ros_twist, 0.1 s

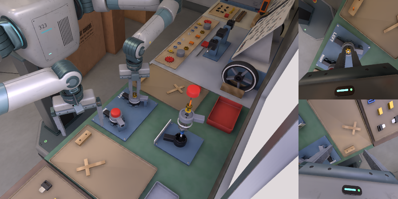R 488 -239 948, 0 0 -100, -60 -80 0, 128. L 499 72 874, 0 0 -100, 74 67 0, 21. Base. Camera 941 -518 1642, -35 58 -74, 83 55 4

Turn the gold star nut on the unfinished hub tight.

right_twist: {linear: {x: 0.000, y: 0.000, z: 0.000}, angular: {x: 0.00, y: 0.00, z: 0.00}}
right_gripper: {position: 0.128}
left_twist: {linear: {x: 0.000, y: 0.000, z: 0.000}, angular: {x: 0.00, y: 0.00, z: -0.42}}
left_gripper: {position: 0.013}
cmd_vel: {linear: {x: 0.000, y: 0.000}, angular: {z: 0.00}}
